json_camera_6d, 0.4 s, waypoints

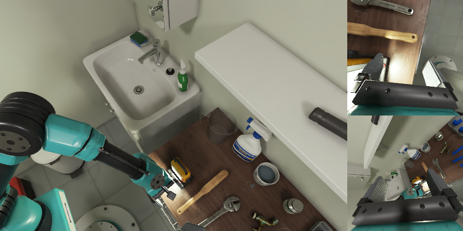R 46 237 343, 60 -33 73, 30 94 18, 94. L -17 307 809, 49 69 53, -76 64 -13, 94. Camera 922, -3 -47 -88
{"right": {"position": [0.046, 0.237, 0.343], "rotation": [0.739, -0.114, -0.664, 0.305, 0.936, 0.179], "gripper": 0.094}, "left": {"position": [-0.017, 0.307, 0.809], "rotation": [0.430, 0.339, -0.837, -0.760, 0.637, -0.133], "gripper": 0.094}}

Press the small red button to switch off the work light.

{"right": {"position": [0.046, 0.237, 0.343], "rotation": [0.739, -0.114, -0.664, 0.305, 0.935, 0.179], "gripper": 0.094}, "left": {"position": [-0.013, 0.318, 0.830], "rotation": [0.437, 0.340, -0.833, -0.756, 0.641, -0.135], "gripper": 0.094}}
